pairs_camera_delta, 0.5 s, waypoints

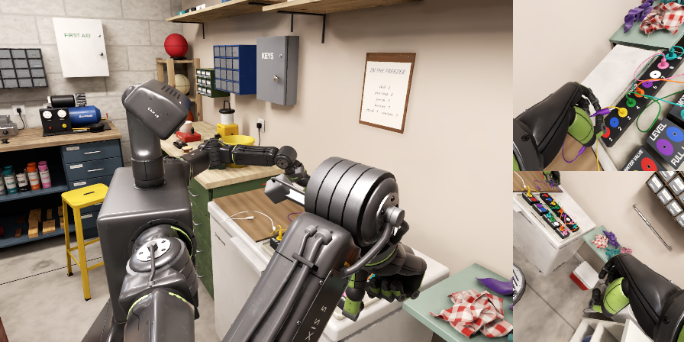R 145 179 437, -1 94 35, 71 -24 66, 12, tips 18 28 107, 17 66 108, 6 44 74, -10 40 66, -21 39 60. L 208 141 1173, 1 97 25, -99 5 -16, 1, tips 18 -34 106, 20 -56 108, 7 -45 63, -10 -43 56, -22 -42 51. Base. Camera 686, 0 -94 -34

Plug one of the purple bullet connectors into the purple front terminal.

R: position x=+0 y=+0 z=+0 rotation rx=+0.0 ry=+0.0 rz=+0.0 thumb thumb_x=+0 thumb_y=-1 thumb_z=+0 index index_x=+0 index_y=+0 index_z=+0 middle middle_x=+0 middle_y=+0 middle_z=+0 ring ring_x=+0 ring_y=+0 ring_z=-1 little little_x=+0 little_y=+0 little_z=+0 | L: position x=-54 y=+19 z=-37 rotation rx=+28.7 ry=+5.3 rz=+4.7 grip=-1 thumb thumb_x=+1 thumb_y=-8 thumb_z=-4 index index_x=+1 index_y=+8 index_z=-4 middle middle_x=+0 middle_y=+0 middle_z=+0 ring ring_x=+0 ring_y=+1 ring_z=+0 little little_x=+0 little_y=+0 little_z=+0 | base forward=+0 left=+0 turn_left=+0.0
